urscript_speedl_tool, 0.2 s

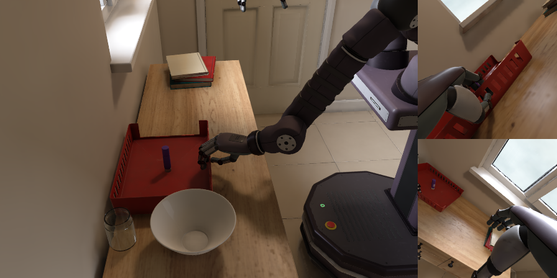R 168 337 1231, 0 100 0, -100 0 -4, 114, tips 15 -24 137, 21 109 141, 4 109 141, -13 110 136, -28 111 118. L -1 671 830, -44 89 9, 82 44 -37, 0, tips 21 -61 126, 24 -75 142, 3 -73 145, -16 -70 139, -30 -68 124. Camera 694, -2 57 82, 100 3 0

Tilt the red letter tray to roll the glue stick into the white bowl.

speedl(in_tool([0.000, 0.000, 0.000, 0.00, 0.00, 0.00]), a=5) # right
rq_move(0) # right
set_thumb([0.000, 0.000, 0.000]) # right
set_index([0.000, 0.000, 0.000]) # right
set_middle([0.000, 0.000, 0.000]) # right
set_ring([0.000, 0.000, 0.000]) # right
set_little([0.000, 0.000, 0.000]) # right
speedl(in_tool([0.000, 0.000, 0.000, 0.00, 0.00, 0.00]), a=5) # left
rq_move(255) # left
set_thumb([-0.001, -0.009, -0.006]) # left
set_index([0.001, 0.014, 0.000]) # left
set_middle([0.003, 0.050, -0.007]) # left
set_ring([0.006, 0.048, -0.007]) # left
set_little([0.007, 0.046, -0.011]) # left
